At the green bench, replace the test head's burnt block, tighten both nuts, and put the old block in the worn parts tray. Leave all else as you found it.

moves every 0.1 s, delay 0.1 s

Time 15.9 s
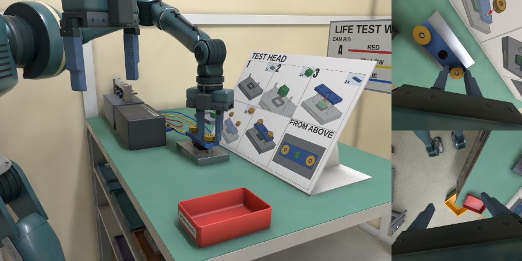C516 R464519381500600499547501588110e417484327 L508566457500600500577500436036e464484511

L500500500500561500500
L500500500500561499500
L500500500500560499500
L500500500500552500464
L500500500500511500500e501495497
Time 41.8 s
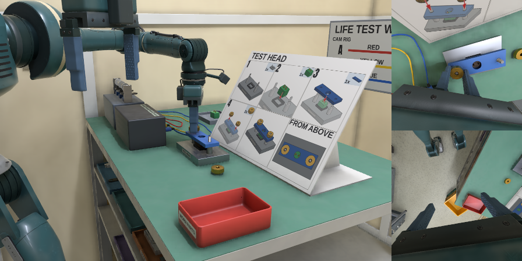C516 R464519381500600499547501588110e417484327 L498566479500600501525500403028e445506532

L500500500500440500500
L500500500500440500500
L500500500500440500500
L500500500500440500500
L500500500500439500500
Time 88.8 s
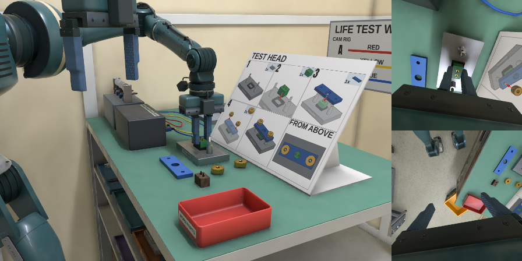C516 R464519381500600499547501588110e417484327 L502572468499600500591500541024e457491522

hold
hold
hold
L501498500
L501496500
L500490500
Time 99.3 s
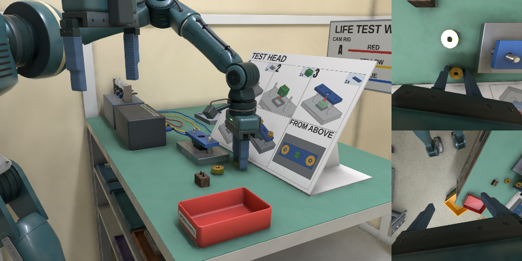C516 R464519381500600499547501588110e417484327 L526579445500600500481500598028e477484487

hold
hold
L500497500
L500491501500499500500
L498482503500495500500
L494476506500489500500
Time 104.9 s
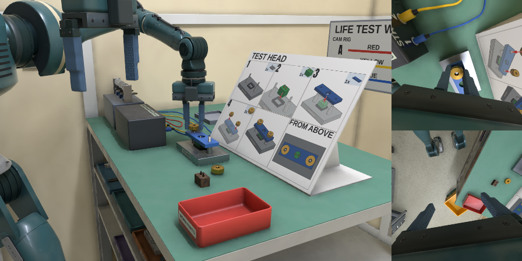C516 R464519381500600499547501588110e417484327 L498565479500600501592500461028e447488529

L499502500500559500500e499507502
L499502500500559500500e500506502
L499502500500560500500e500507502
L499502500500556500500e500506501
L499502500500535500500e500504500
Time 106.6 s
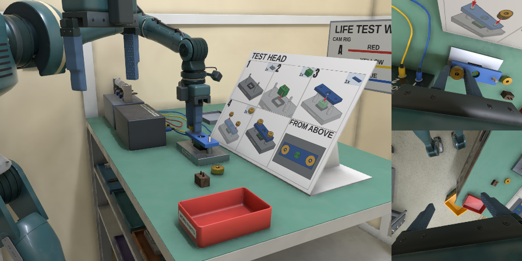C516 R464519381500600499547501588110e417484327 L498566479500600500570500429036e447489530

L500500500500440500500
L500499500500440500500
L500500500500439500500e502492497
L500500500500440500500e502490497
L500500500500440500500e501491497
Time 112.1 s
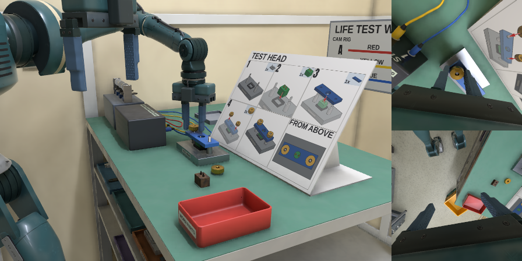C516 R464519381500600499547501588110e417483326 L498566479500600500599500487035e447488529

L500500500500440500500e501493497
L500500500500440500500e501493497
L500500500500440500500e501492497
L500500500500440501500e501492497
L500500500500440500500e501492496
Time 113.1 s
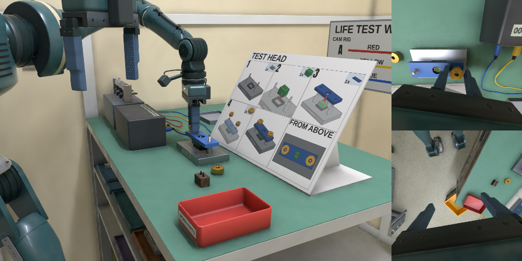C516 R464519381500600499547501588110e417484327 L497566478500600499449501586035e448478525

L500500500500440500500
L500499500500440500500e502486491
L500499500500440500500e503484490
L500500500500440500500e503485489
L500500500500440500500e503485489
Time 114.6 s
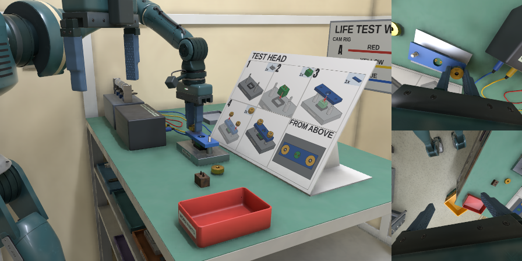C516 R464519381500600499547501588110e417484327 L497566478500600499462501593028e448479525

L499500500500560500500e498510505
L499500500500561500500e498511504
L499501500500561500500e499510504
L499501500500560500500e499509504
L499501500500560500500e499508503
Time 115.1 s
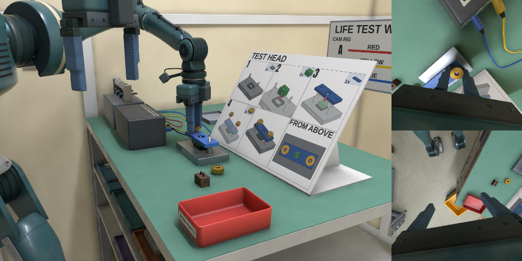C516 R464519381500600499547501588110e417483327 L497566479500600500574501567028e447484528

L499501500500560500500e499508503
L499501500500560500500e499508503
L499501500500560500500e499508502
L500501500500560500500e499507502
L500501500500560500500e499506502
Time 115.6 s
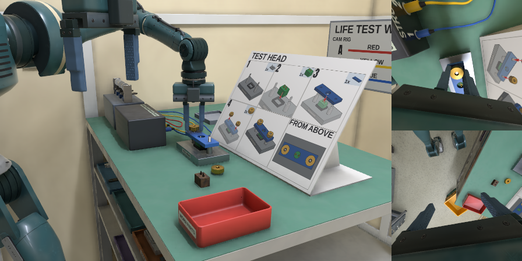C516 R464519381500600499547501588110e417484327 L498566479500600500596501473028e447488529

L499501500500560500500e499506502
L499501500500560500500e499506502
L499501500500560500500e499505502
L500501500500560500500e499505502
L500501500500556500500e499505502
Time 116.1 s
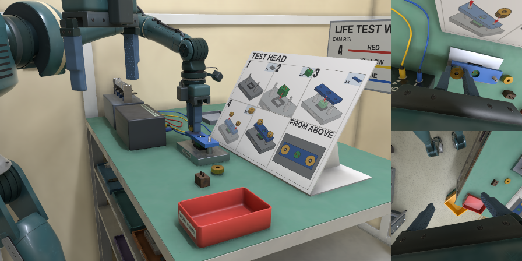C516 R464519381500600499547501588110e417484327 L498566479500600501519500402028e447491530

L500501500500536500500
hold
hold
hold
L500501500500476500515
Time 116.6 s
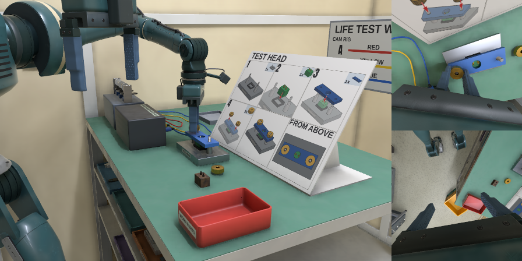C516 R464519381500600499547501588110e417484327 L498566479500600500491501400028e447492530

L500501500500451500508
L500501500500440500500e500494499
L500500500500440500500e501492498
L500499500500440500500e500493499
L500499500500440500500e500494499
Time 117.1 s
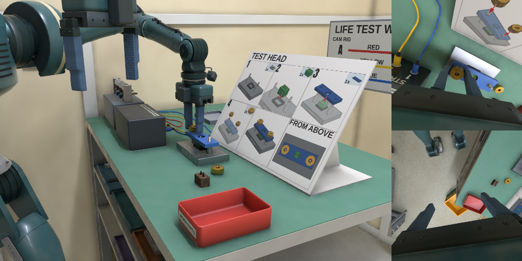C516 R464519381500600499547501588110e417484327 L498566479500600500578500437036e447490529

L500500500500440500500e500494498
L500500500500439500500e501493498
L500500500500439500500e501493498
L500500500500440500500e501493497
L500501500500440500500e501494497
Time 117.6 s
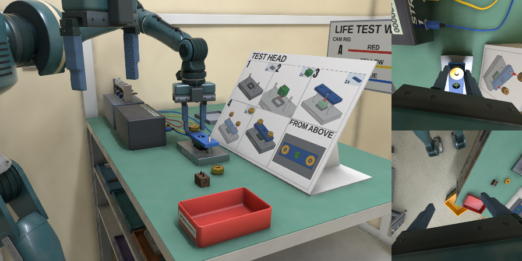C516 R464519381500600499547501588110e417484327 L497566479500600500585500552036e447486528

L500500500500440500500e501492497
L500500500500440500500e501491497
L500500500500440500500e501492496
L500499500500440501500e501491496
L500499500499440500500e502490496
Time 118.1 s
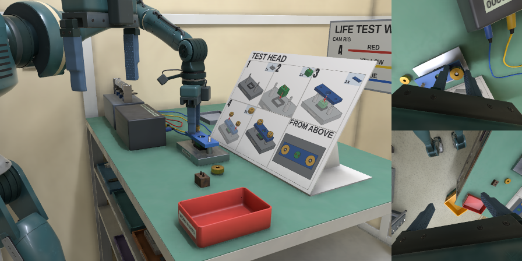C516 R464519381500600499547501588110e417484327 L497566478499600500502500600036e448482526

L500500500500440500500e502489496
L500501500500440500500e502489494
L500500499500440500500e501489493
L500499499500440500500e501488493
L500500500500440500500e502487493
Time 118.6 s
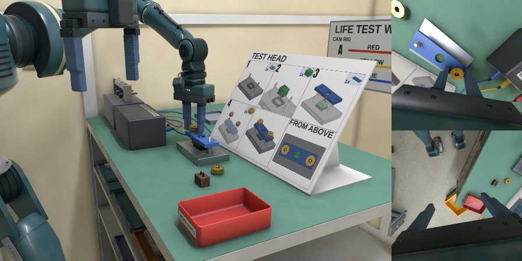C516 R464519381500600499547501588110e417484327 L497566478500600500411500546036e449476523

L500500500500440500500e502486492
L500500500500440500500e502485490
L500500500500448500464e502487491
L500500500500490500500e500498499
L500500500500534500500e498509507
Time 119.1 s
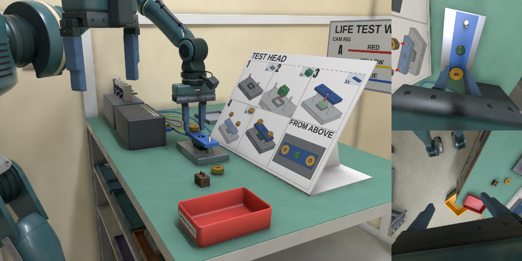C516 R464519381500600499547501588110e417484327 L498566478500600500403500475028e450470519

L500501500499556500500e497515511
L500501500499561500500e497515511
L500501500500561500500
L500501500500560500500
L500501500500560500500
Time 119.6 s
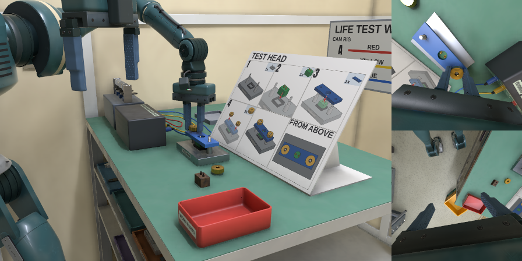C516 R464519381500600499547501588110e417484327 L497566478500600499434500575027e449478524

L500501500500560500500e498511506
L500501500500560500500e498509504
L500501500500560500500e498510505
L500501500500560500500e499510505
L500501500500561500500e499509504
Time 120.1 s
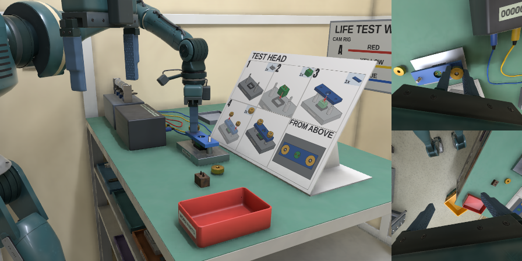C516 R464519381500600499547501588110e417484327 L497566479499600500538500592027e448483527

L500501500500561500500e499509504
L500501500500560500500e498509504
L500501500500560500500e499507503
L500501500500560500500e499507503
L500501500500560500500e499507503
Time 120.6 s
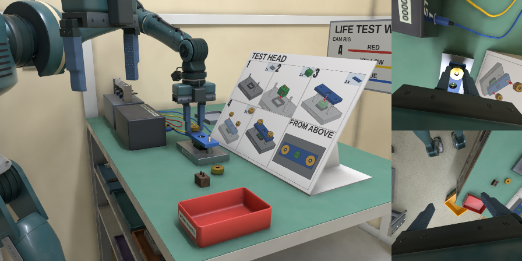C516 R464519381500600499547501588110e417483327 L498566479499600501600500507027e447487529

L500501500500560500500e498507503
L500501500500560500500e498506502
L500501500500560500500e499505502
L500501500500560500500e499505502
L500501500500560500500e499505502
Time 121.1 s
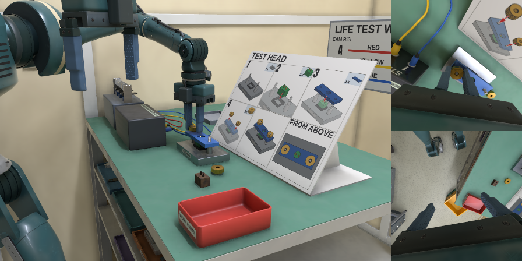C516 R464519381500600499547501588110e417483327 L498566479500600501550500414027e447490530

L500500500500560500500e499505502
L500500500500557500500e499504501
L500500500500536500500
hold
L500500500500502500500
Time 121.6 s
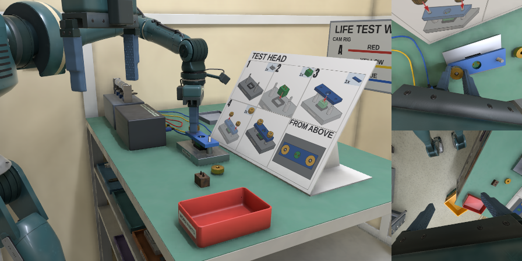C516 R464519381500600499547501588110e417484327 L498566479501600500488500401027e446492530

hold
hold
L500500500500475500514
L500500500500450500508
L500500500500441500500e501494499
L499500500500440500500e501493498
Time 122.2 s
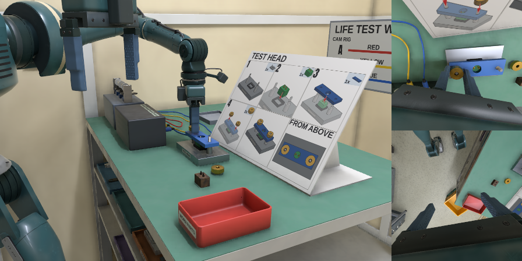C516 R464519381500600499547501588110e417484327 L498566479500600501533500406035e447491530

L500500500500440500500e501494498
L500501500499440500500e500495499
L500500500500440500500e500494499
L500500500500440500500e501494498
L500500500500440500500e501494498
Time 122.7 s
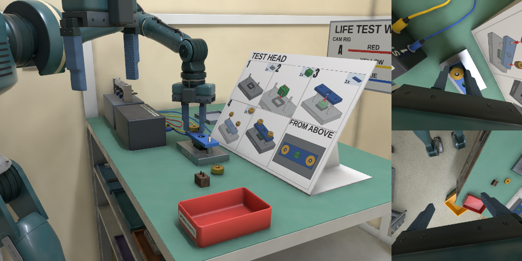C516 R464519381500600499547501588110e417484327 L497567479500600500600500498035e447488529

L500500500500439500500e501493498
L499500500500440501500e501493497
L500500500500440500500e501493497
L500500500500440500500e501492497
L500500500500440500500e501491497
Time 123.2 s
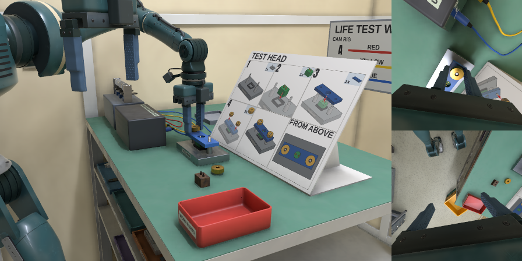C516 R464519381500600499547501588110e417484327 L497567479500600500555500584035e448484528

L500500500500440500500e501491496
L500500500500440500500e501491496
L500500500499440500500e501490496
L500500500499440500500e501489495
L500500500500440500500
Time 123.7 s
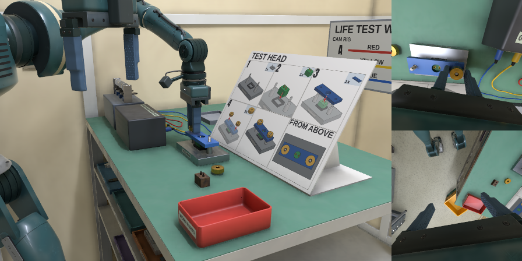C516 R464519381500600499547501588110e417484327 L497567478500600499449501586035e448479525

L500500500500440500500
L500499500500440500500
L500500500500440500500e503486491
L500500500500440500500e503484489
L500500500500448500464e502487490
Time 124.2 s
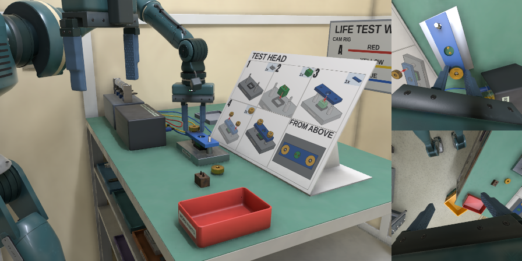C516 R464519381500600499547501588110e417484327 L498566478501600500402500482035e449472521

L500500500500489500500e500498499
L500500500500534500500e499509507
L500500499500556500500e498514510
L500500499500560500500e497514509
L500500499500560500500e497514508
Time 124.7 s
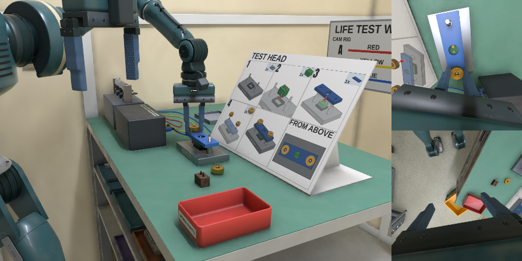C516 R464519382500600499547501588110e417484327 L498567478500600500402501518027e449475523

L499500499500560500500e498513508
L499500499500561500500e498512507
L499500499500561500500e498511506
L499500499500560500500e498510505
L499500499500560500500e499509504
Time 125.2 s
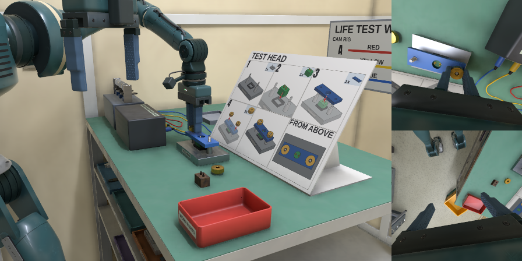C516 R464519381500600499547501588110e417484327 L498567478500600499484501599027e448482526

L499500499500560500500e499509504
L499500500500560500500e499509504
L499500500500560500500e499509503
L499500500500561500500e499508503
L499500500500561500500e499508503
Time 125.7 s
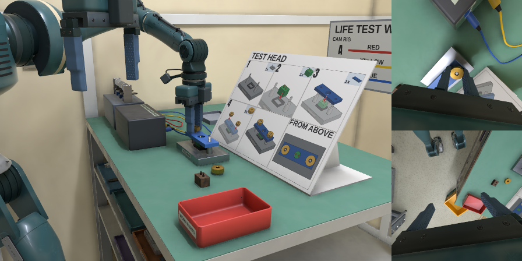C516 R464519381500600499547501588110e417484326 L498567479499600500574501567027e447486528

L499500500500560500500e499507502
L499500500500560500500e499507502
L500500500500560500500e499506502
L500500500500560500500e499505502
L500500500500560500500e499505502
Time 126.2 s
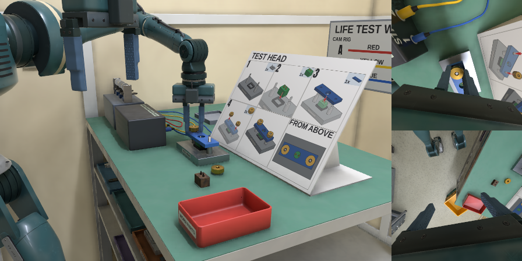C516 R464519381500600499547501588110e417484327 L498567479500600500588501453027e447490529

L500500500500560500500e499505502
L500500500500560499500e499505502
L500500500500560500500e499505502
L500500500500557500500e499504501
L500500500500537500500
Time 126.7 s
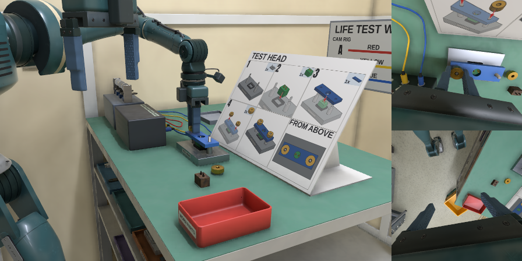C516 R464519381500600499547501588110e417484327 L498567479500600501510501400027e447492530

L500500500500489500500
hold
hold
hold
hold
L500500500500515500500
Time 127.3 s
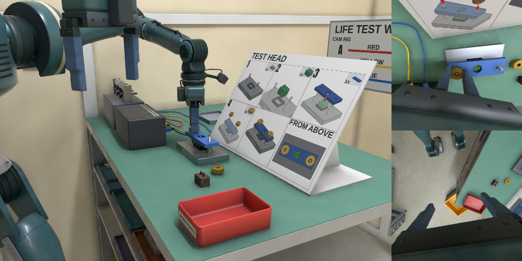C516 R464519381500600499547501588110e417484327 L498567479500600501509500400027e447493530

L500500500500530500500
L500500500500538500500e501501500
L500500500500537500500e501500500
L500500499500524500500
L500500499500510500500
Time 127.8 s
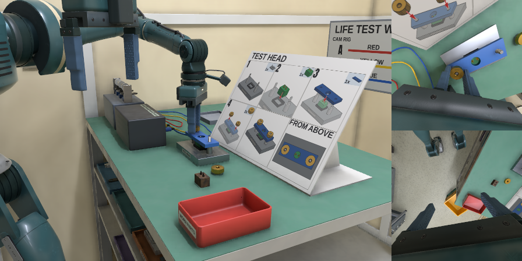C516 R464519381500600499547501588110e417483326 L498567479500600500459501409029e447493530

hold
hold
L500500500500500500514
hold
hold
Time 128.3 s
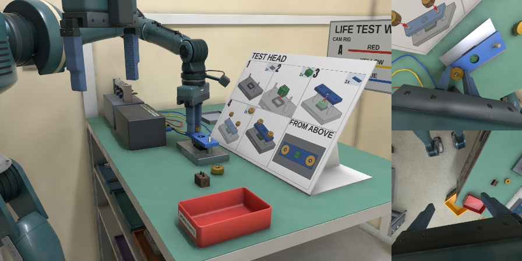C516 R464519381500600499547501588110e417483326 L498567478500600501455501411033e447493530

hold
L500500500
L500498500
L500495500
L500492500
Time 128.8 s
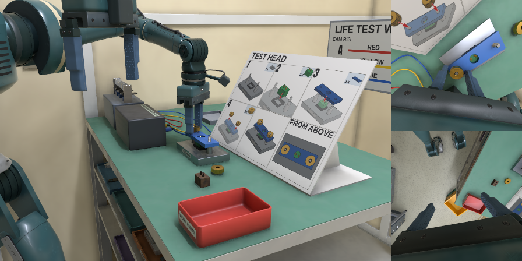C516 R464519381500600499547501588110e417483326 L498566478500600501455501410042e447493530

L500490498500498500515
L503490492500486500500e505493495
L506493484500473500500e513482487
L509497475500459500500e521469476
L511499468500450500500e526464468
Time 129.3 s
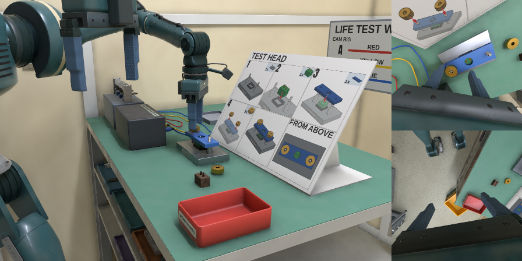C516 R464519381500600499547501588110e417484327 L501562470500600501501501400057e452484525

L511502466500445500500e527469464
L511503465499444499500e525475463
R500501500 L512504466499443499500
L512505466500443500500
L512507466500444500500
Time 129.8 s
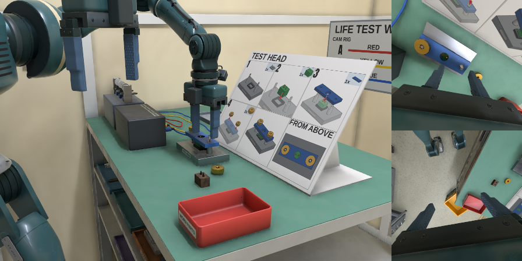C516 R464519381500600499547501588110e417483326 L506564454499600501581501441057e465471504

L511509466500444499500
L511512467500445499500e517500463
L510515469499449499500e516509469
L508518478499462500500e513514481
L505517487500477500500e510512487
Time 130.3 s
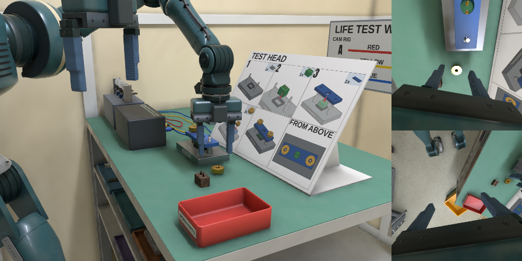C516 R464519381500600499547501588110e417484327 L511572437499600501595501533057e474473486

L502511495500490500500
hold
hold
hold
hold
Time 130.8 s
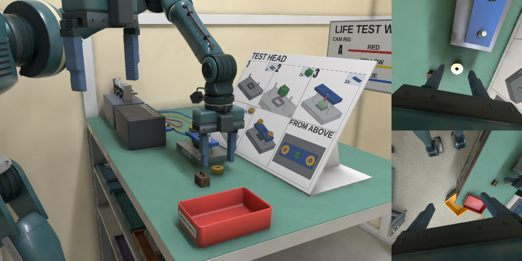C516 R464519381500600499547501588110e417484326 L511574436499600501593501537057e475475484

L500504500500499500500
L500509500
L500512500500499500500
L500511500500500499460
L500509500500500499460
L500506500500500500460
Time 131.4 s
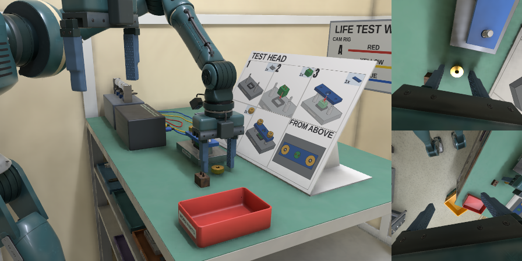C516 R464519381500600499547501588110e417484326 L511579436500600501592500538046e476477482

L501503500500500500460
L501501500500500500463
L500500500
hold
hold
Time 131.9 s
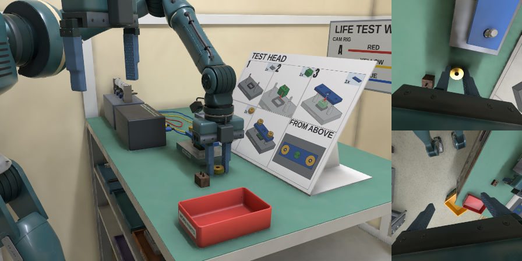C516 R464519381500600499547501588110e417484326 L511580436500600501592500538028e477477482

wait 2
L500496500
L500492501500497500500
L499486503500486500500
L498483507500472500500e493490510
L498482510500457500500e492490513
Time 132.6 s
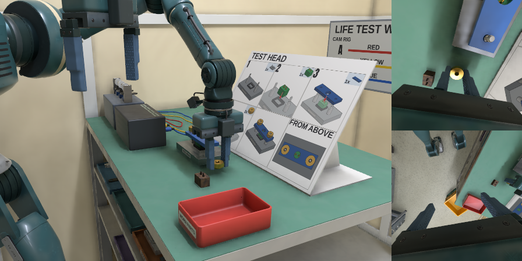C516 R464519381500600499547501588110e417484326 L511575437500600500582500557028e475474485

L498483513500447500500e491489513
L497485514500443500500e491491514
L497486513500442500500
L497488514500442501500e491492512
L497488513500442500500e491492511
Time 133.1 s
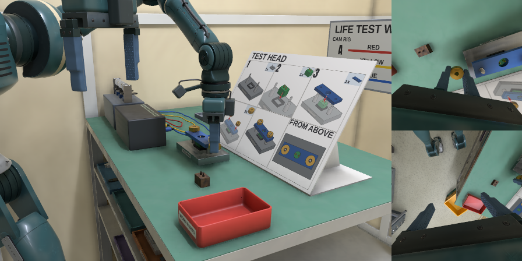C516 R464519381500600499547501588110e417484326 L510567444499600500494500600028e470469491

L497489513500442500500e491493511
L497489513500442500500e491493511
L498490513500442500500e491492508
L498491513500442500500e491495510
L497493513500442500500e491493508
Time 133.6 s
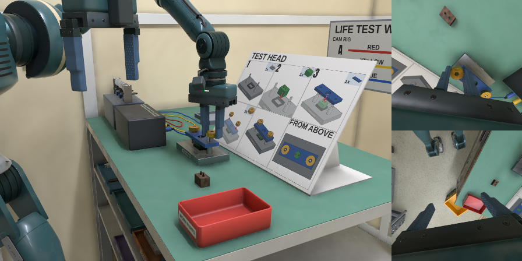C516 R464519381500600499547501588110e417484326 L508561451500600499409501542028e465465497

L497495514500444500500
L498499512500451500500
L498504508500462500500
L499505505501478500500
L500504502
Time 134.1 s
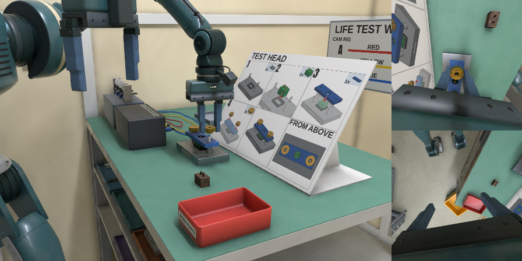C516 R464519381500600499547501588110e417484326 L508561456501600500406501466028e462461497

L500503500500499500500
hold
hold
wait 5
L501501499
L501502499
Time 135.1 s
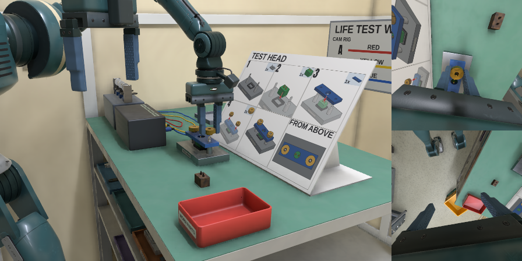C516 R464519381500600499547501588110e417484326 L508562456501600500406501465028e463462496

L500504499
L500505500
L500505500
L500505500
L500505500
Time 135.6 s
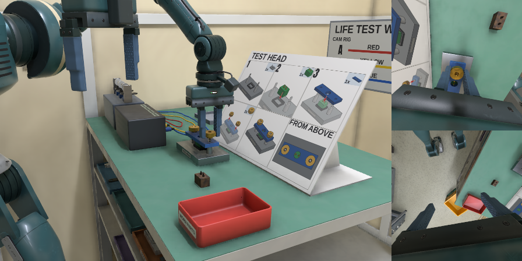C516 R464519381500600499547501588110e417484326 L508565456501600500406501465028e464463496

L500504500
hold
hold
L500500499500524500500
L500500499500549500500
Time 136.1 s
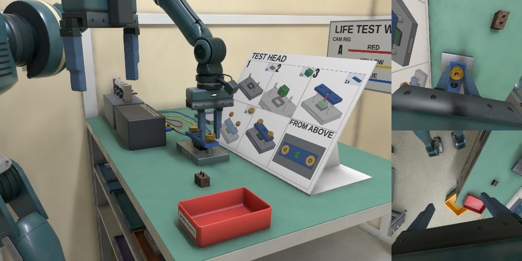C516 R464519381500600499547501588110e417484326 L508566456500600500403500477028e464464497

L500500499499559500500
L500500499499559500500e500513513
L500500499500559500500
L500500499500559500500
L500500499500559500500
